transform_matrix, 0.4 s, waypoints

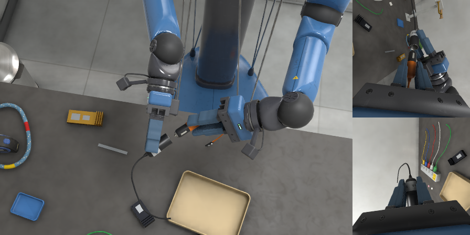R 494 -179 286, 93 -7 -36, -36 -12 -92, 27. L 440 -84 303, 7 -89 -45, -39 -43 81, 22. Base. Camera 789 -101 1240, -36 -3 -93, -9 100 0
right matrix: -0.022 -0.362 0.932 0.494 -0.990 -0.122 -0.071 -0.179 0.139 -0.924 -0.356 0.286; gripper: 0.027
left matrix: 0.919 -0.390 0.066 0.440 -0.120 -0.434 -0.893 -0.084 0.376 0.812 -0.446 0.303; gripper: 0.022
base: 0.000 0.000 0.000

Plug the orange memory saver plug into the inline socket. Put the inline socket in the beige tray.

right matrix: -0.022 -0.362 0.932 0.495 -0.990 -0.122 -0.071 -0.179 0.140 -0.924 -0.356 0.286; gripper: 0.000
left matrix: 0.918 -0.390 0.065 0.440 -0.121 -0.434 -0.893 -0.084 0.377 0.812 -0.446 0.303; gripper: 0.000
